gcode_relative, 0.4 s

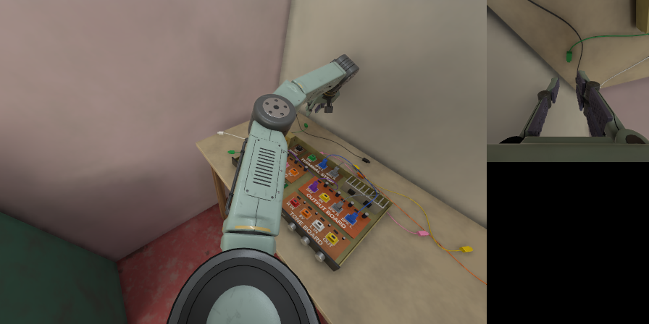R 950 -316 106, 48 1 -88, -5 100 -2, 30. Base. Camera 235 0 547, 67 0 -75, 0 -100 0

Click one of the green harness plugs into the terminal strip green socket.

G91 G1 X5.1 Y2.1 Z-47.6 A0.2 B-0.8 C-0.6 S30.1
